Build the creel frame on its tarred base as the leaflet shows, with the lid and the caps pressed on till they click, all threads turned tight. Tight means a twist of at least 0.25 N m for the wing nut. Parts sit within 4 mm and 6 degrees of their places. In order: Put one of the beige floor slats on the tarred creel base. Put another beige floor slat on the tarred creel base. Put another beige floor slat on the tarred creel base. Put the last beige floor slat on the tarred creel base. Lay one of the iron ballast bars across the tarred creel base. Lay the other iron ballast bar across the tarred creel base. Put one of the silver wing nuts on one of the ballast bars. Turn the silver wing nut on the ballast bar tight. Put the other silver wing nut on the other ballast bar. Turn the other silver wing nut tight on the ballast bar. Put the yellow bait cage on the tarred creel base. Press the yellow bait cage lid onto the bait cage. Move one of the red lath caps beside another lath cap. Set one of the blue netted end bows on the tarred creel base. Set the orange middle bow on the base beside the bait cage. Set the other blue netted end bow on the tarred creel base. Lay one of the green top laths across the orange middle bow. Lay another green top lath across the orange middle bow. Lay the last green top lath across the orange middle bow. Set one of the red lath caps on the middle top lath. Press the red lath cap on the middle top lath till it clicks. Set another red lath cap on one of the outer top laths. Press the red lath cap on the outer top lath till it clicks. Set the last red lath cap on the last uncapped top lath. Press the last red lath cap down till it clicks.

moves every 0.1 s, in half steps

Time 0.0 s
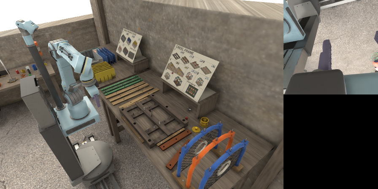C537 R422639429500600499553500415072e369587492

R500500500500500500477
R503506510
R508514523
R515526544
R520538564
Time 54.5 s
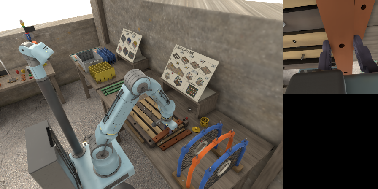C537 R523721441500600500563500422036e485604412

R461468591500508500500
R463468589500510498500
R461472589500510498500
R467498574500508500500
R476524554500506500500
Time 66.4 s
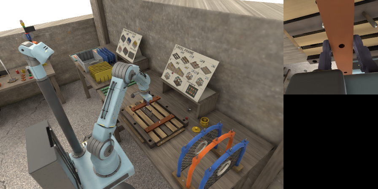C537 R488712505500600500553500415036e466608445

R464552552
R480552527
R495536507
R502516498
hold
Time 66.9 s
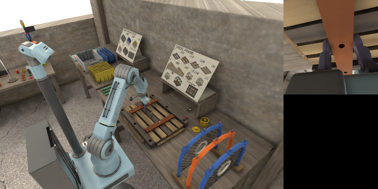C537 R485723511500600501554501416036e466616454

hold
hold
hold
hold
R504504499
R506514501498498498500
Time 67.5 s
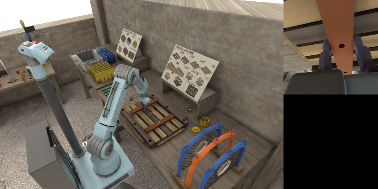C537 R485724511500600500555500416036e466616454

R504520501
R500520500498500500500
R500522498
R502522500
R500512500
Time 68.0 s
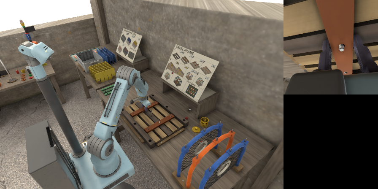C537 R486731511500600500555500416036e468621458

R500502500
hold
hold
R500494500
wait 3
R500500500500500500510
R500502500500500500508
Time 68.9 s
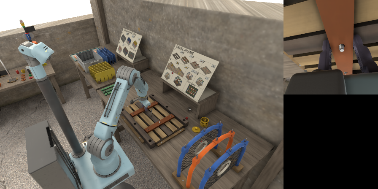C537 R486731511500600500555500416036e468621458

R500504500
hold
hold
R498500500
hold
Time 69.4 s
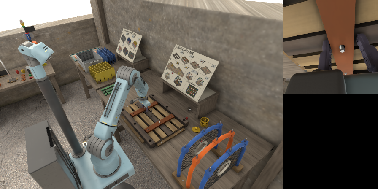C537 R485731511500600500555500416044e468621458

hold
hold
R500484500
R502464500
R522446497502498498500
R545442491502496498514
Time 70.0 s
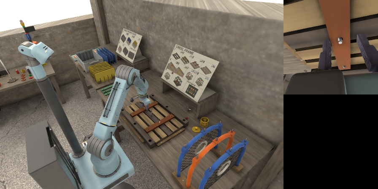C537 R487724511501600500555500417044e467617455

R574460481503494495500
R593484472505492493500
R602496466505490493500
R602502464507488493500
R601506460507488491500
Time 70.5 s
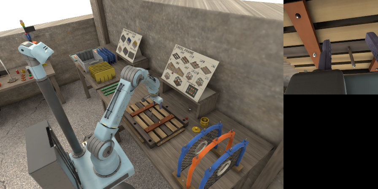C537 R512719503506600505562500422058e478616446

R599506456507488491500
R594504455509488491500
R594504451509490491500
R593504449507488493500
R595502447507488493500
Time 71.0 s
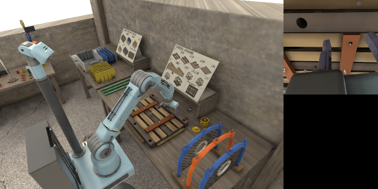C537 R538720490513598513571500430058e491619435

R591500446509488493500
R587500444509488493500
R588500440509490493500
R588496438509490493500
R585496434509488493500
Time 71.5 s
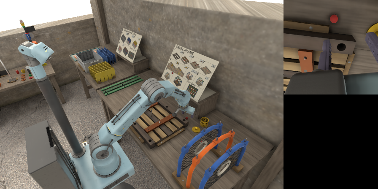C537 R562720474518596522578500438058e504624419

R583494433511488492500
R578494431511488492500e542528417
R576494428509488495500
R571496422509490495500
R565502421509490495500
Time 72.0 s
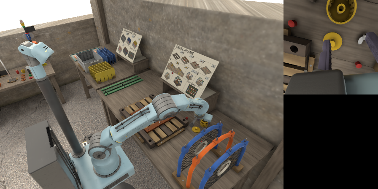C537 R584719454520592533585500448058e515632397

R550522430507492495500
R534544444504496497500
R514546472502498500500
R505538491
R500522498
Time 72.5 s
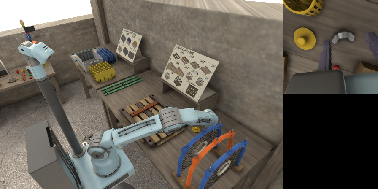C537 R592727442521591537587500451058e521641387

hold
hold
hold
R498512502
R496522503500498500500
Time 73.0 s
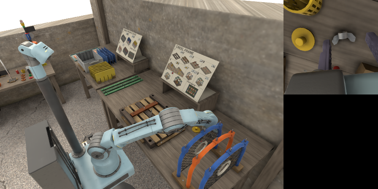C537 R591729442521591537587500451058e521642387

R496530503
R498530500
R500528500
R500522500
R502512500
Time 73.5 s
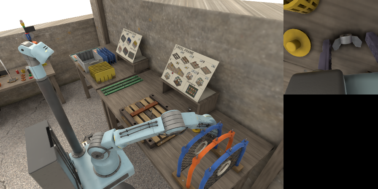C537 R591737443520591537588500452058e523646387

hold
hold
R502502500500498500487
hold
hold
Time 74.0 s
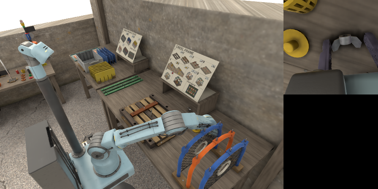C537 R591738442521591537588499453051e523647387

hold
hold
hold
R498500500500500500495
hold
hold
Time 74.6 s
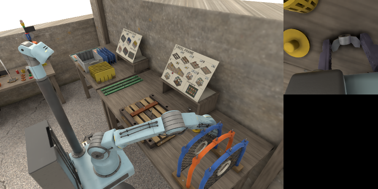C537 R591738442521591537588499453049e523646387

R502500500
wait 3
R500484500
R496464501498500502500
R479448505493500505500
R462446514483500509500
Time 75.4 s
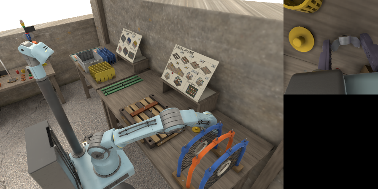C537 R590732442520591536588500452049e521641388

R446460518474500514500
R438480520470500517500
R434492518468498517500
R432496519466498517500
R432496519466498517500
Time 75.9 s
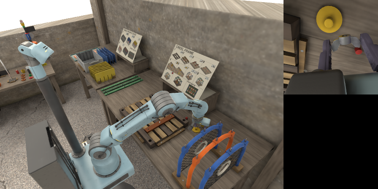C537 R575725447507599512588500453049e513630406

R432496521467498519500
R434496518467500519500
R434494518466500517500
R432492519466498517500
R432490521466498517500
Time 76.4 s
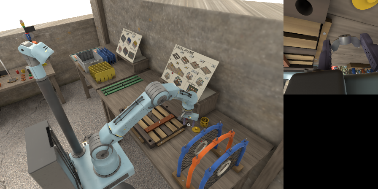C537 R555723453489597479588500453049e507628422

R434490520466498517500
R434488518466500517500e484514551
R434486520467500519500
R434484520467498519500
R434482520466498517500
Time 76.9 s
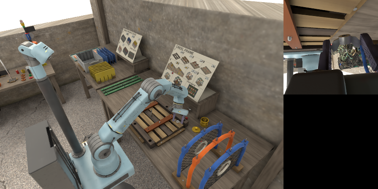C537 R537719458474583450589500454049e501631437

R434480520466500517500
R436482520468500517500
R436482520468500517500
R436482520468500517500
R439490522468500517500
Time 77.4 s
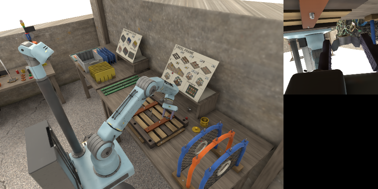C537 R521714463464561430589500454049e494636451

R441510521472498516500
R446528518477498512500
R467536511487500506500
R488534504
R500520498
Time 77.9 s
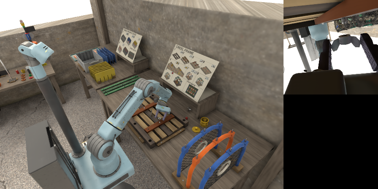C537 R509720467459542419589500455049e491646460

R500506500
hold
hold
hold
R501502496
R503506493498500502500
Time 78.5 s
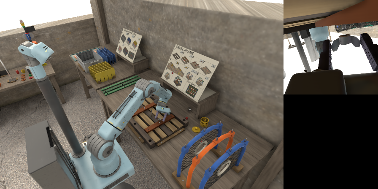C537 R509721467459542419589500455049e492646460

R501508496
R500510498500500500500
R500510500
R500508500
R500506500
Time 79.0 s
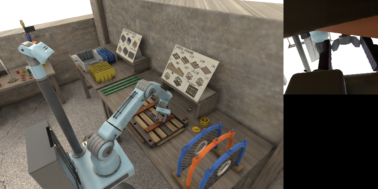C537 R509723466459542419589501455049e492648460

R500504500
R500504500
hold
R500502500
hold
hold
R500500500500500500510
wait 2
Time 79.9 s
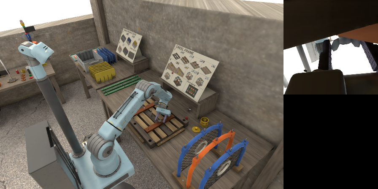C537 R509724466459542419589501455049e493648460

hold
hold
hold
hold
R498500502
R496500503
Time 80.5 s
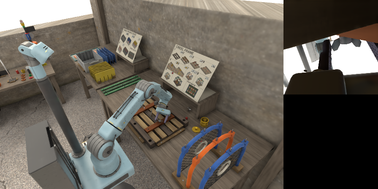C537 R508724467459542419589501455059e492648460

hold
hold
R500498500
R500484500
R500472500504500497500
R502474500513500494500
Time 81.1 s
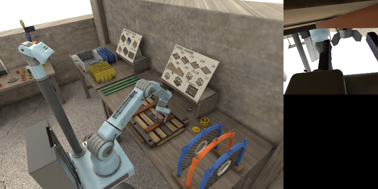C537 R508721467459543420589500455059e491646460

R502484500524500488500
R502490500530500485500
R504490499532500483500
R505494495532500483500
R505496493532500483500e498444450
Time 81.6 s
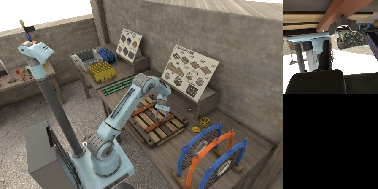C537 R509718467466565433589501455059e490630450

R507498491534500483500
R507498491534500483500
R507500491534500483500
R507502493532500483500
R509500493532500483500
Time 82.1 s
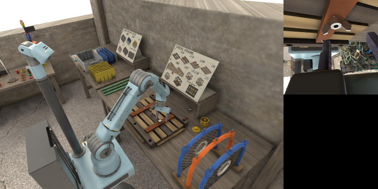C537 R511718464479589460589500455059e488616436

R509500493532500483500
R507500491532500485500
R507502491534500485500
R507500493532500483500
R507498493528500486500
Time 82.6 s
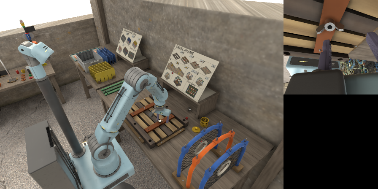C537 R512718462494599489589500455059e484607424

R507500491521500489500
R507500491513500492500
hold
R500500498
hold
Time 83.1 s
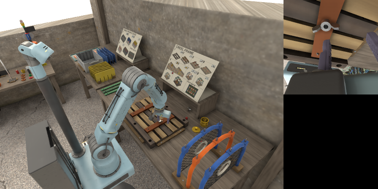C537 R513718460500600500589500455059e483604419

hold
R500512502500500500490
R501524504
R501526504
R497522505
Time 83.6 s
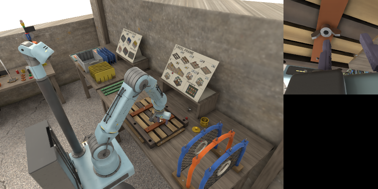C537 R513723461500600500589500455049e485606421

R489512518500496500500
R485504533500490500500
R498502541500488500500
R518500540502488500500
R538500524502490500500
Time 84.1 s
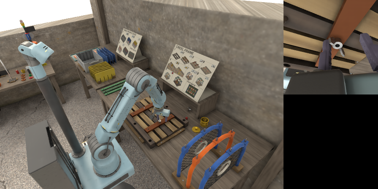C537 R513724468500600500593500462049e486609426

R547500503500490500500
R539500480500490500500
R526500462500488500500
R503500453500488500500
R483500458500490500500
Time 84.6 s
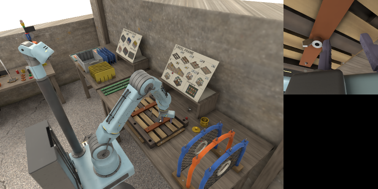C537 R520724463500600500596500472049e490610421

R464500475500490500500
R455500495500488500500
R459500521500488500500
R469500537498488500500
R495500549500488500500
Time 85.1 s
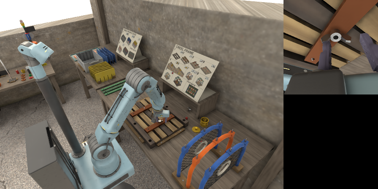C537 R511724465500600500599500483049e486608422

R519502546500490500500
R538500524502490500500
R545500505502490500500
R542500481500490500500
R529502463500488500500
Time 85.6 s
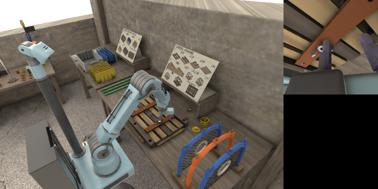C537 R520724468500600500600500492049e491612423

R503502457500488500500
R483500458500490500500
R465500473500490500500
R455500495500490500500
R459502521500488500500
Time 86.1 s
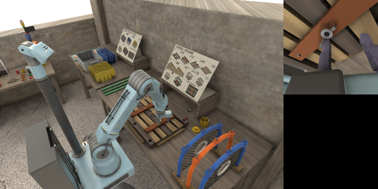C537 R515724461500600500600500502049e489608418

R469500537500488500500
R493500550500488500500
R515500546500488500500
R535500529500490500500
R546502507500490500500
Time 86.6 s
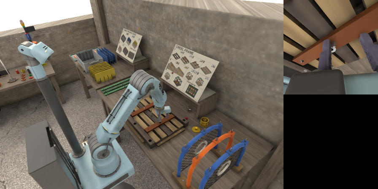C537 R516724470500600500599500514049e491612423

R544500483502490500500
R531502463502490500500
R507500454500488500500
R485500458500488500500
R465500473500490500500
